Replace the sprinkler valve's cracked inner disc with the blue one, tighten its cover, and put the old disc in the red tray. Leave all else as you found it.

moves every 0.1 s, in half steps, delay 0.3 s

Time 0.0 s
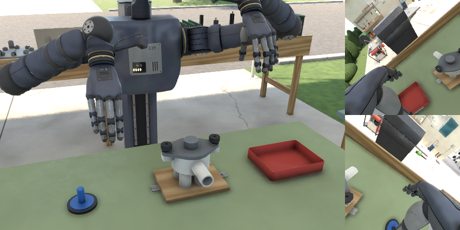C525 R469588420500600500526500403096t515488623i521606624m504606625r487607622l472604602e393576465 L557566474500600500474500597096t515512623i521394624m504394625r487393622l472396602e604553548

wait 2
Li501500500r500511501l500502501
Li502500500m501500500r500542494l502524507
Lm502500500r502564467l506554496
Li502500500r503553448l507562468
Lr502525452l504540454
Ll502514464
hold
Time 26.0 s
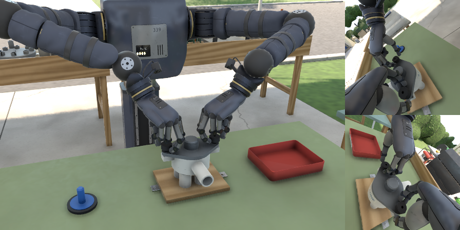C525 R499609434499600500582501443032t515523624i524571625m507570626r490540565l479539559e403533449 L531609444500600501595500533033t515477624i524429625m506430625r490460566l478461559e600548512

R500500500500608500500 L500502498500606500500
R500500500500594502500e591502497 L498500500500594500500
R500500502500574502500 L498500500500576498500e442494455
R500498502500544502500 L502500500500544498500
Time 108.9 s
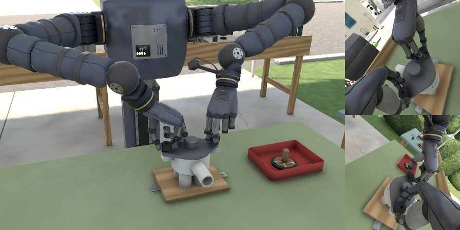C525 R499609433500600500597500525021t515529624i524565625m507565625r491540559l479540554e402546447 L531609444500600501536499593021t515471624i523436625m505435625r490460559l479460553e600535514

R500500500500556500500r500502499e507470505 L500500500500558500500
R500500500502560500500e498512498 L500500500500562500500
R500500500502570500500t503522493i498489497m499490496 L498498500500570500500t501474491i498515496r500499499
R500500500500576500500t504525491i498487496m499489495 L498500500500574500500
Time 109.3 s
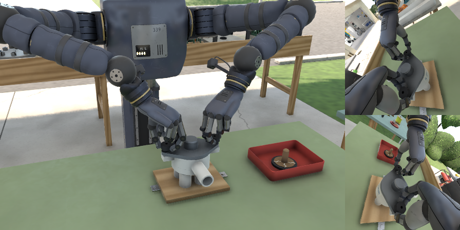C525 R499609433500600500598500480021t515528624i524565625m506565625r490541557l478541552e401534449 L531609444500600501573499568021t515471624i523436625m505435625r490459557l479459552e601539515

R502500500498584500500t504527490i498485495m499488494 L500500500500584500500
R502498500500596500500 L500500500500596500500e453526439
R502498498500606500500m500488495 L498500500500604500500
R502498498500608500500 L498500500500608500500e427506427
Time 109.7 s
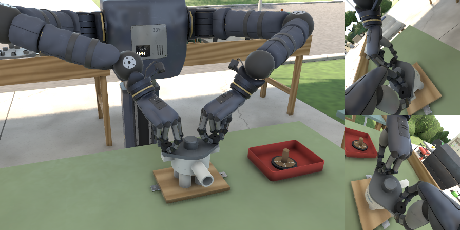C525 R499609434500600500577501436021t515529624i524565626m506565625r490542556l478542551e403535448 L531609444500600500597500524021t515471624i524436626m505435625r490458556l478458551e600549511

R500498498498600500500 L498500500500598500500
R500498498500582502500e579506499 L498500500500582500500
R500498500500556502500t503528490 L498500500500556498500
R500498500500526502500 L498500500500526498500
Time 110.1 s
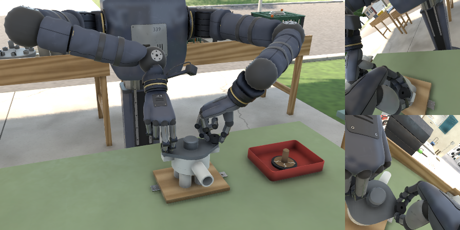C525 R499609433501600501511500401020t515528624i524564625m505564625r490542556l478542551e419537445 L531609444500600500587500450021t514472624i524437626m505436625r490458556l478458551e587553497

hold
R500498498500502500500
hold
Lt503473489i498513495r500499499
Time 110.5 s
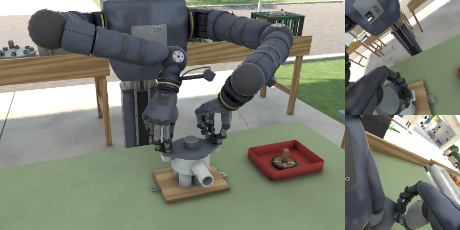C525 R499609433500600500469500405020t515528624i524564625m505564625r490542556l478542551e430538445 L531609444499600501558501419020t514472624i524437626m505436625r490458556l478458551e578553490

Rt502515496i499493498m500494498 Lt501486496i499507498m500506498
R500498498500498500500t501500500i500499500m500499500 L498500500500496498500t500500501i500500501m500501500r500501500
R500500498500478500500t500498500i500502500m500501500 L498500500500478498500t500501500i500498500m500498500r500501500
R500500500500446500500t500498500i500503500m500503500 L498500500500446498500t500502500i500497500m500497500e542494532
R498500500500418502500t500498500i500505500m500504500 L500502500500418498500t500503499i500496499m500496500
R498500500500402502500t500497500m500504500e412492506 L502502500500400498500t501503499i500494499m500496500r500501502l500501501
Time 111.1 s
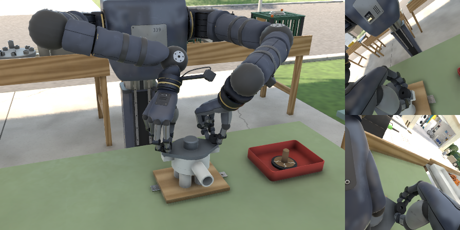C525 R499609433500600500469500405022t515527624i525564625m505564625r490542556l478542551e430538445 L531609444499600501559501419022t514473624i524436626m505436625r490457556l478458551e578553490

R498500502502394500500i500503500 L502500502498394500500t501503500i500496500r500501504l500501504e574490571
R498500502502394500500 L500498502498394500500t501501500m501498500l500501503
R498500500500402498500r500500503l500498504e434492517 L500498500498402500500r500501506l501501506e549472563
R498500498500420498500i499501500m501501500r500499504l500499503 L500500500498420500500t500499500e532460547
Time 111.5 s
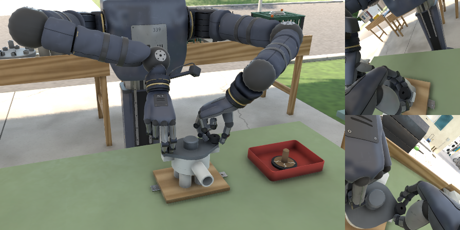C525 R499609433499600500524500403029t515524625i525569625m505568625r490542556l478542551e416537445 L531609444501600501593500463030t514477624i524432625m505432625r490458556l478459551e589553499

R500498500502434498500t500501500r500498507l501498506 L502500500498432500500r500500504
R500498498502438500500r500499504l501499503 L502500500500438500500r500500502l500500502e510454523
R500500498500440500500r500501504l500500502 L500500500500440500500r500500502
R500500498500440498500r500500502l500500502e491536495 L498500500500440500500
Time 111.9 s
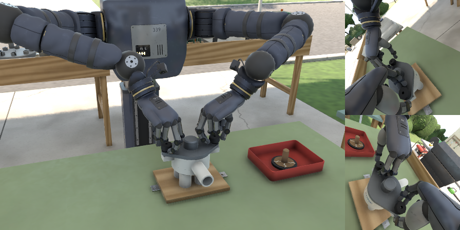C525 R499609434499600500582501443032t515522625i524570625m505569625r490542559l478540553e402535448 L531609444501600500595499533033t515478624i524429626m506430625r490460563l479460557e600547512

R500502498500440498500r500500502e489558494 L498500502500442500500
R498500498500440500500 L498498502500440500500e498486502
R500500502500436500500r500499501l500500502 L500500500500436500500
R503500504500432500500r500499501 L502500498500432500500
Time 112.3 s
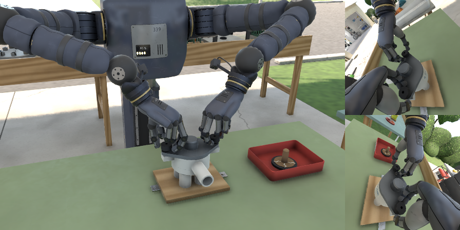C525 R499609433500600500599500485032t515523625i524571625m506570625r490542564l478540557e400538448 L531609444501600500570499572033t515477624i524429626m506430625r490460565l479460559e601536515

R502500502500428500500 L502498498498428500500
R500500498500414500500r500500501 L500498498498414500500
R498502498500400500500l501500500e585522486 L498500498500398500500e451500437
R500502500500392500500 L498500498500392500500
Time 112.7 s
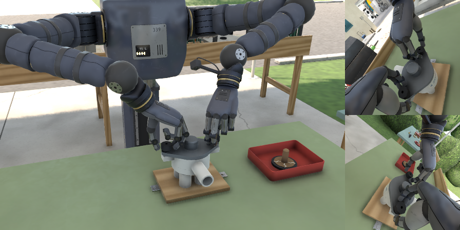C525 R499609433500600500594500533032t515523625i524571625m506570625r490540565l478539559e403549446 L531609445500600501529499596033t515477624i524429626m506430625r490460566l479460559e599535514

R502500500498394500500e605502495 L500500498500394500500e425496427
R500500502498408500500 L500500502502408500500
R500498500498428502500 L500498502502428498500
R500500500498460502500 L498500502502458498500
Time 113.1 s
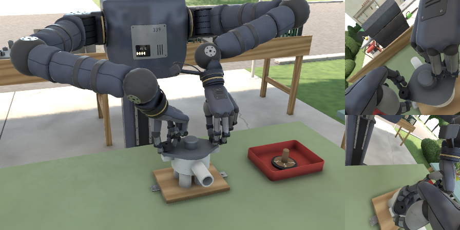C525 R499609433501600501549499587032t515523625i524571625m506570625r490540566l479539559e420555443 L531609444500600500459500591033t515477624i524429626m506430625r490460566l479460559e590536502

R500500500498486502500
hold
hold
R500500500500502500500t500505500i500496500m500496500 L500500500500502500500t500496500i500505500m500504500
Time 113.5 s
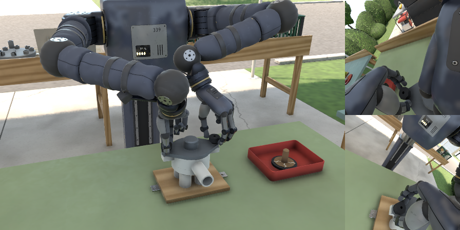C525 R499609433500600501498499600032t515523625i524571625m506570625r490540566l479539559e435555444 L531609444500600500418500557033t515477624i524429626m506430625r490460566l479460559e579537492

R500500500500504500500t500506500i500495500m500495500 Lt500495500i500506500m500505500
R498500500500506500500 L500500500500504500500i500506500
R498500500500506500500t500501500i500495500m500495500 L500500500500506500500t500496500i500506500m500505500
R500500500500508500500i500495500m501500500 L500500500500510500500t501495499i499504499m500502499
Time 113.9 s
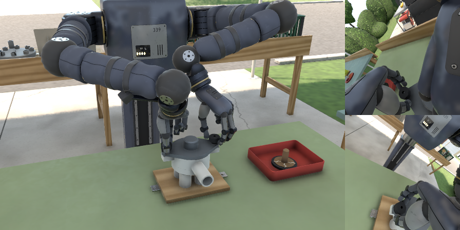C525 R499609433500600500498500600028t515525625i524569625m506568625r490540566l479539559e435555444 L531609444500600500418500557029t515476624i524432626m506432625r490460566l479460559e579537492

R500500500500516500500t501506499i500498500m500497499e488494498 L498500500500518500500t501484496i499508497m500506497r500500498l500500498
R500500500500542500500t502518495i499494498m500493497r500500498l500500498 L498500500500542502500t502474491i498513495m499510495r500500497
R500500500500570500500t503527491i498490496m499488495r500500497 L500500500500568502500t502473490i498515495m499512495l501500497e548488543
R500500500500590498500t502521493i498491497m499491496l501500497e411498498 L500498500500590500500t502473490i498515495m499513495r500500497
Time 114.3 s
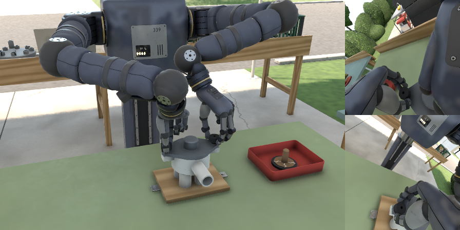C525 R499609433500600500504500600024t515526625i524565626m506566626r490540566l479539559e434555444 L531609444501600500422500562024t515474625i524435626m506435625r490460566l479460559e580537493

R500500500498600498500i498490497m500490496r500500497 L500498500500602500500r500500497l501499498
R500498500500604500500r500500497l501500498e403484512 L500498500500604502500l500500498e562504569
R500498500500602498500t503523492i498488496m500489496l500500498 L500500500498600502500r500500497l500500498e544488558
R500498500500586498500r500500497l500500498 L500500500498586500500
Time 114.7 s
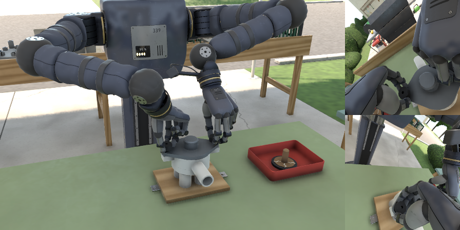C525 R499609433500600500556500583021t515529624i524565625m506565625r490540563l479540557e420554443 L531609444500600501467499594020t515471624i524436625m505436624r490460562l479460556e589536501

R500498500502568498500l500500498e463458512 L500498502500570500500r500499497l500499498e512484524
R502498498500562498500t504526491i498487496m499487495r500500497l500500498 L500500500500560502500
R502498498500560500500l500501498 L500500500500558502500
R502498500500558500500t504528489i498486495r500501498l500501498e502442510 L500498500500558500500r499499499l500499498e509528503
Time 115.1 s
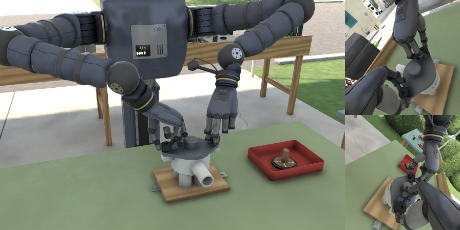C525 R499609433500600500596501527021t514529624i524565625m506565625r490540560l479540555e403549446 L531609444501600501535499594020t515471624i525436625m505436625r491460559l479460554e599534513

R500498500500558500500m500487495e505450507 L500500500500558500500
R500498500500558500500l500501499e503478504 L500498500500560500500e507554495
R500500500500562500500r499501499l500501499 L498498500500562500500r500499499
R500498500500568500500 L498498500498568500500
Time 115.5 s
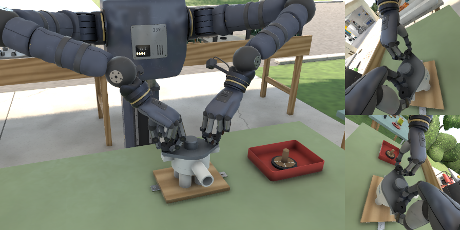C525 R499609433499600500599501483020t515529624i524565625m505564625r491540558l479541552e400537448 L531609444500600501571499570020t515471624i525436625m505436625r490459557l478459552e601536515

R502498500500572500500 L498498500498572500500
R502498498500582498500r500502499 L498500500500582500500e466526451
R500498498500596498500 L498500502500596500500
R502498498500604500500e587498486 L498498502500604500500t499473490m501511496r500499499e438516431
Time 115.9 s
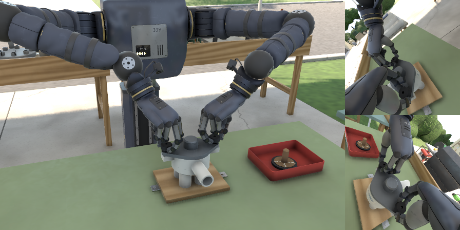C525 R499609434499600500579501439020t514530624i525564625m506565625r490541557l478542551e402534448 L531609444500600500596500528020t517471624i525436625m505436624r490458556l478458551e600547512

R502498498500608502500 L498498502500608500500
R500498498498598502500e592502495 L498498502500598500500e429502437
R498498498498582500500 L498498502502580498500
R498498498500554500500t508529489i497488496 L498498502502552498500
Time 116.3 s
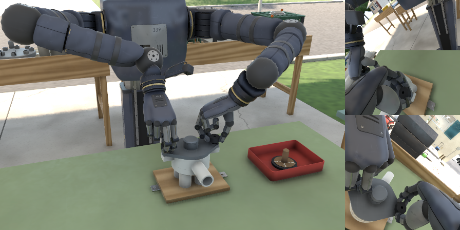C525 R499609434500600501520501402020t513529624i524564625m506564625r490543556l478542551e415535446 L531609444500600500591500458020t517471624i525436625m506436625r490457556l478458551e591552500

R498498500500524502500 L498498502500524498500
Rt511529489
Lt495473489
Rt511528490i498489496 Lt496474490m500509496
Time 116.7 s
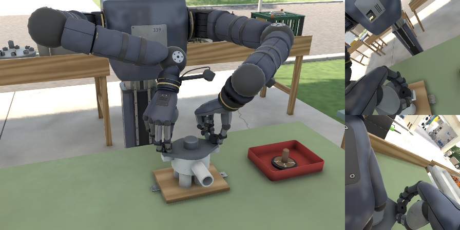C525 R499609433501600500470500405020t510529624i524563624m506565625r490543556l478542551e430537445 L531609444499600501559501419020t519472624i525436625m506437625r490457556l478458551e578553490

Rt505514497i499495499m500493498 L500498502500500498500t497487496i498507498m500504498
R496498499502498500500t499500500i500501500m500501500 L500498502500496498500t500501500i500499500m500499500
R496498499502480500500t499498500i500502500m500502500 L501500504500480498500t500502500i500498500m500498500
R498498500500456500500t500498500i500503500m500503500e462488500 L500500502500456498500t500503500i501497500m500497500e534494525
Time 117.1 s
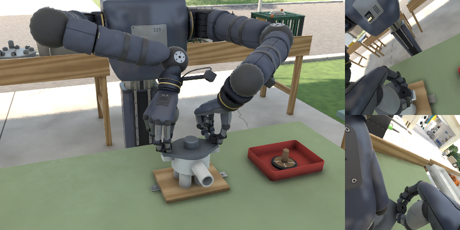C525 R499609433500600500469500405020t511529624i524563625m506565625r490543556l478542551e431537445 L531609444499600500558501419020t519472624i525436625m506437625r490457556l478458551e578553490

R498500502500434500500t500498499i500504500m500504500 L502500502500434498500t500502500i500496500m500496500
R498500502500420500500t501497499i500504500m500504500r500498502l500499502 L502500502500420498500t499503500i500496500m500495500r500502502l500501502
R498500500500414500500t503497500r500499504l500499503e420496507 L500500500500414500500t498502500i499497500r500501504l500501503e560494557
R500500500500412500500t503498501i500502501r500498507l501497504 L500500500500414500500t497501500r500503505l501503504
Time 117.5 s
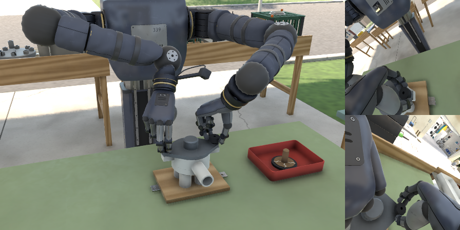C525 R499609433500600500492500400026t511525625i524565625m506567626r490543556l478542551e427536445 L531609444500600500576500435026t519476624i525434625m506435625r490457556l478458551e581553492

R500500502500420500500t503500501l501499505 L500498500498422500500r500501506l501501505
R498502502500434500500t502501500r500500504e451498510 L500498500498436500500e534482545
R498500500500458498500r500500502l500500503 L500498500500458502500t499499500r500500504l500500503
R500498498502482498500r500500502 L500500500500482502500
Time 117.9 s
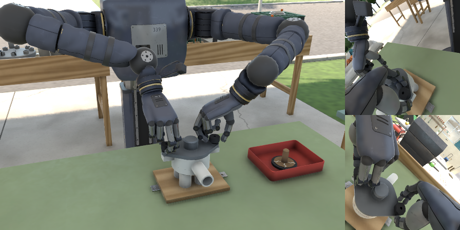C525 R499609433500600500552500415033t513522624i524569625m506570626r490541561l479539554e411535446 L531609444501600501600499493032t517477624i524430625m506430625r490459560l478461554e594551503

Ri499501500l500500502 L500502500r500500502l500500502
R500500500500500500500r500500502 Lr500500502
R500500502r500499501
hold
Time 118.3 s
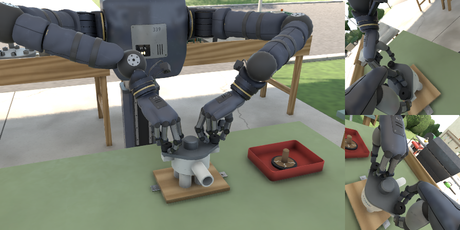C525 R499609433500600500573500432032t515523624i524570626m506570626r490541564l479539558e404535448 L531609444499600500598500519032t515477624i524430625m506430625r490460564l478461558e599549510

hold
hold
R500500502
hold
hold
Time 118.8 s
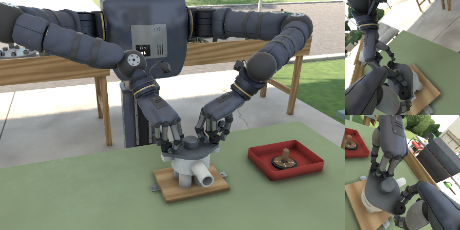C525 R499609433500600500573500431032t515523624i523571626m506570626r490540566l479539559e404535448 L531609444499600500598500518031t515477624i524430625m506430625r490460566l478460559e599549510

R500500500t500501500i500498500m500499500 Lt500499500i500501500
R500500500500502500500t500505500i500493500m500495500 L500500500500502500500t500495500i500505500m500504500
R500500500500504500500 L500500500500504500500
R500500500500504500500i500493499m500494499 L500500500500504500500t500495500i500505500m500504500
R500500500500506500500t500499500i500498499m500494500 L500498500500506500500t499501500i500505500m500504500
R500500500500508500500 L500498500500510500500i500505500m500502500
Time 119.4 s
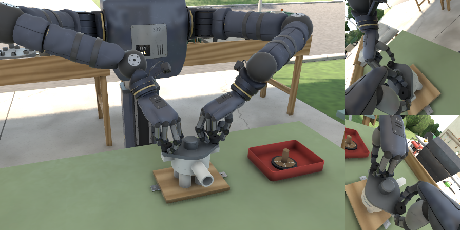C525 R499609433500600500572500431027t515525624i523567626m506568626r490540566l479539559e404535448 L531609444500600500598500517027t516475624i524432625m506432625r490460566l478460559e599549510

R500500500500514500500t501512497i499493498m500496498r500500499l500500499 L500500500500516500500t500493498i499503499m500502499
R500500502500534500500t503524493i499488497m500492496r500500497l500500497 L500500500500532498500t502479494i498507497m500507497r500500497l501500498
R498500502500554502500t503524493i499488497m500491495l501500497e543496493 L502500502500552498500t503469490i497513495m500512495e474506466
R500500500500570500500r500500497 L500500502500568500500t502469488i498516494m500513494l501500497
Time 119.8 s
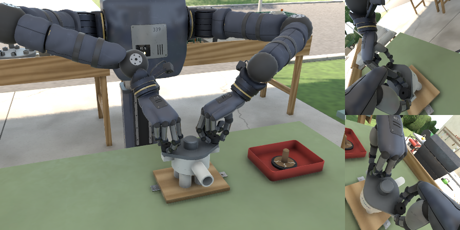C525 R499609433500600500568500427025t514525624i524565625m506564626r490540566l479539559e405535447 L531609444499600500599501511025t515475625i524436626m506435625r490460566l478460559e598550509

R500500500500578500500t507525492i497487496m499487494r500500497l501501498 L498500502500578500500t500471489i498517494m500514494r500500497
R500500500500580500500t510528490i497487495m499486494l500501498e576500494 L498500502500582500500t497472489i498518494l500500498e442504445
R498500500500580500500t512530489i497486495m499484493r500500497l500500498 L498498502502580500500t494472489r500500497l500500498
R496498501500570502500t514530489i497487495r500500497l500500498 L500498502502570500500t491472489m500511495r500500497l500500498
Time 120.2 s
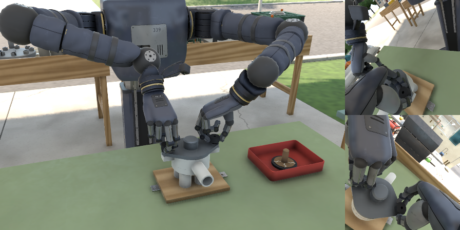C525 R499609433500600500531500405020t510528624i525562625m507565625r490540562l479540556e413535446 L531609444500600500595500469020t521470624i524435625m506436624r490460563l479460557e593552502

R496498501500554502500l500501498 L500498502500554500500
R496498503500532502500t516530488r500501498l500501498 L501498504500532498500t489472488i498517494m500510496r500499497l500499498
hold
Rt518530488m498483492r500501498l500501498 Lt488471488l500499498
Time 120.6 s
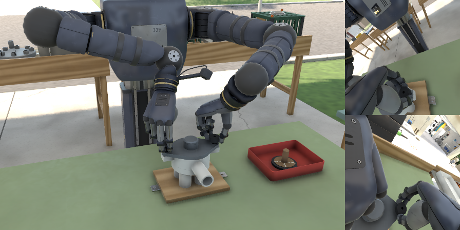C525 R499609433500600500477500403019t508529623i525560625m508565625r490540559l479540554e428537445 L531609444499600501565501424019t523470624i523435625m506438624r491460560l479460554e581553491

Lt487472488r499499498l500499498
Rt514523492i497490496m498487494 Lt494479493i499513496m500507497
Rt504508498i499496499m499495498r500500501l500499501 Lt496492498i500504499m500502499r500500501l500500501
R496498501t499499500i500501500m500501500l500499501 L503496504t501501500i500499500m500499500
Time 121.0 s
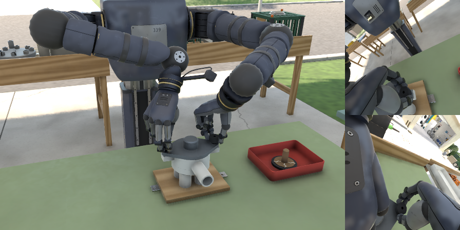C525 R499609433500600500469500405019t508529623i525561625m508565625r490541557l478542551e431538445 L531609444500600501558500419019t523470624i523435625m505438624r491459558l479459552e578553489

Rt499498500i500502500m501502500 Lt500502500i500498500m500498500
Rt500497500i500503500m501503500 Lt500503500i499497500m500497500
R498498502t500497500i500504500m500504500 Lt500503500i500496500m500496500
R500496502t504489500i500513500m499511500r500499503l500500502e500490502 L500496502t496512500i500489500m501487500r500500502l500500502e502490502
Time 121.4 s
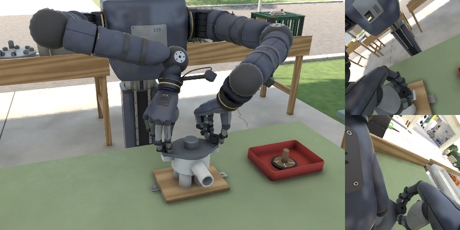C525 R499609433500600500469500405022t507527623i526562625m507566625r491541557l478541552e431538445 L531609444500600501558500419022t523472624i524434626m505437624r490459558l478459553e578553489

R500480500t505488501i500518500m499511500r500499506l501498505 L500482500t494512500i500489500m501486501r500501504l500500503e503486504
R498460500t506491501i498513500m499508500 L500462500t494509500l501502505e503480504
R490444502500492500500i498505500l500500503 L507444505500492500500t495504500e514472512
R480438501500484500500i498499500r500500502l500500503 L514438512500484500500r500500502l500500502e526468520
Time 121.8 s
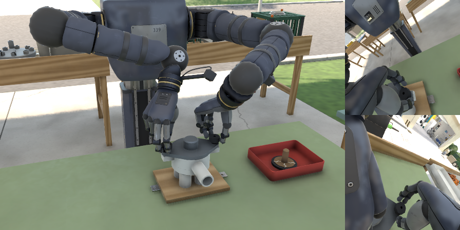C525 R499608434500600500468500405037t509521624i526571625m508574626r491540559l478541553e431537445 L531608444500600500558500419037t522479624i524426626m505428625r490459559l478459554e578552490

R465452500500476500500t501500500r500500502l500500502 L523454518500474500500r500500502l500500502
R455474499500468500500t501500500 L528476524500466500500
R451484498500464500500r499500502l500500501 L532486525500464500500r500500502
R451486498500464500500 L534488525500464502500
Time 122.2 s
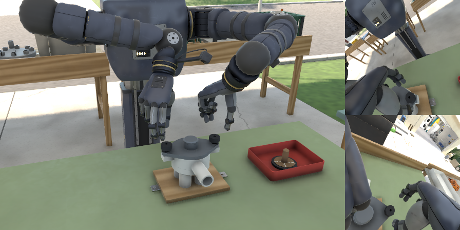C525 R496596433500600500476500403050t514514624i524580625m507579626r491540564l478540558e426530446 L533596446500600500565500424050t516486624i523421626m506420625r491460563l479460558e581547492

R451484500500464500500 L534488525500464502500r500500502
R452484502500462500500 L533488527500464500500e546492555
R450484502500462500500 L533486527500464500500e542488556
R449486500500464500500 L532486525500464500500e538490557
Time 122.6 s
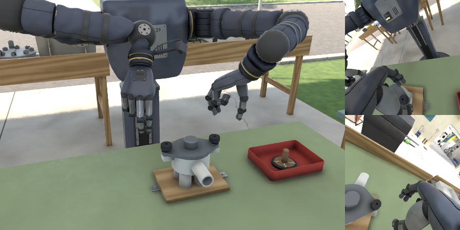C525 R485593433500600500503500400050t515514624i524579625m507579626r490540566l478539559e407529449 L541593451500600500583500444050t516486624i523421626m506420625r491460565l479461559e592545502

R451486500500466500500 L534488525500464500500
R453486500502466500500 L534488525500464500500
R464488500500474500500e441508536 L534488525500464500500
R476492500500482500500 L532488525500466500500
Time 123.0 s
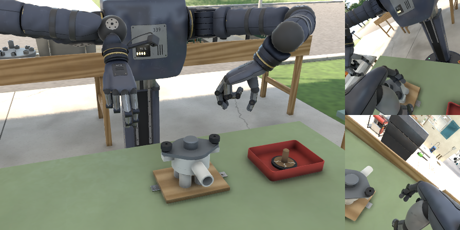C525 R474589433500600500531500405050t515514624i524579625m507579626r490540566l478539559e388531455 L548590457500600500595500469050t516486624i523421626m506420625r491460566l479461559e602543515

R488496500500490500500 L526490520500474500500
L516494512500482500500
L509498505
hold
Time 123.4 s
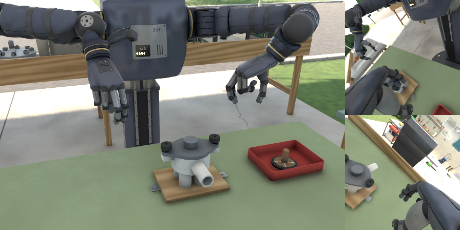C525 R467587433500600500548500412050t515514624i524579625m507579626r490540566l478539559e375533463 L555588462500600500600500495050t516486624i523421626m506420625r491460566l479461559e609543528

hold
R500500500
hold
hold
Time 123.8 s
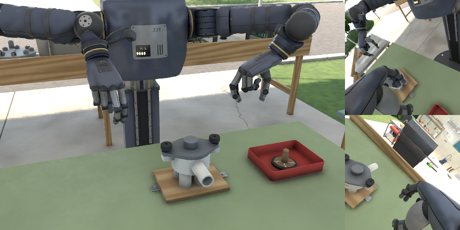C525 R467587433500600500548500412050t515514624i524579625m507579626r490540566l478539559e374533463 L557587463500600500600500501050t515486624i523421626m506420625r491460566l479461559e610543533

hold
hold
hold
hold
